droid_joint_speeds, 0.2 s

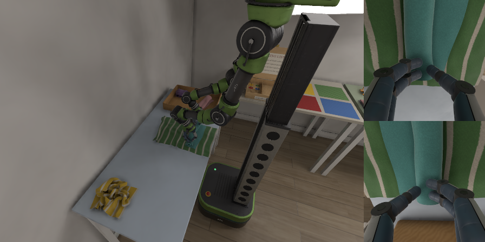R joints -20 7 62 15 -113 20, 354 -91 846, -11 0 -99, 99 0 -11, 10, tips 0 -14 145, 12 11 147, -12 14 146. L joints -19 6 64 15 -113 20, 350 94 846, -11 0 -99, -99 -1 11, 6, tips 0 12 146, 12 -12 146, -12 -11 147. Torso joints 844. Base. Camera 98 901 1760, 27 -70 -66, -93 -36 0

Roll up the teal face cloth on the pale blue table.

[-0.06, -0.18, 0.27, -0.06, 0.19, 0.05, 0.93, 0.000, -0.013, 0.000, 0.000, 0.000, 0.000, 0.000, 0.009, 0.005, -0.06, -0.17, 0.24, -0.06, 0.18, 0.05, 0.98, 0.000, -0.005, 0.000, 0.000, 0.004, 0.000, 0.000, 0.000, 0.000, 0.000, 0.000, 0.000, 0.00]
